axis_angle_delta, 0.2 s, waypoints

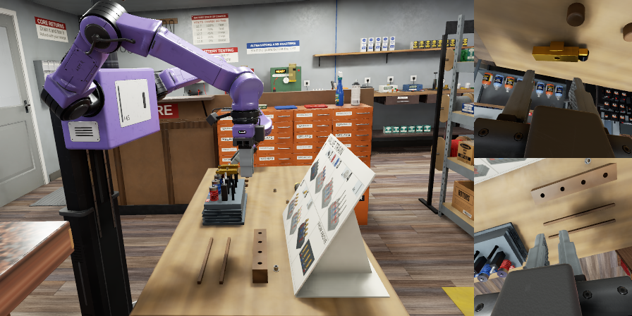R 579 -245 229, 0 0 -100, 8 -100 0, 18. L 353 412 73, -64 -20 -75, 29 -96 1, 48. Base. Camera 782 -1055 474, -26 93 -25, 96 26 -5

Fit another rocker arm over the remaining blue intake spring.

right position: 0.0 0.0 0.1; rotation: 0.16 -0.26 0.95 0.6
left position: -0.1 0.4 0.8; rotation: 0.03 -0.50 -0.86 30.8; gripper: 4.5
base: 0.0 0.0 0.0
